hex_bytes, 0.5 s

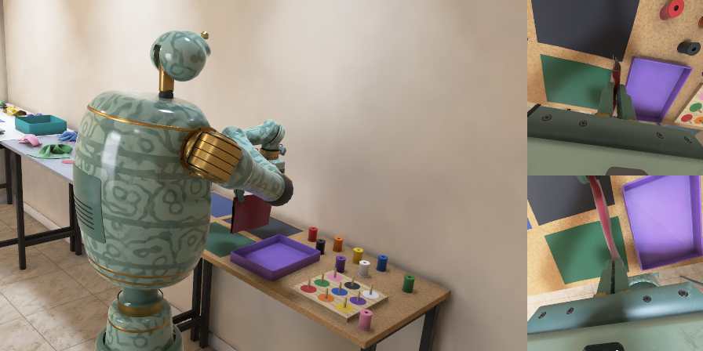R -33 585 1724, 15 98 15, 69 0 -72, 2. L 57 584 1814, 0 100 -1, 70 -1 -72, 8. Base. Camera 754, 2 28 96, 100 -8 0

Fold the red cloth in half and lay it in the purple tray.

7E88737F17E48007FBF5C7F286580B7E2800801F4F800800800
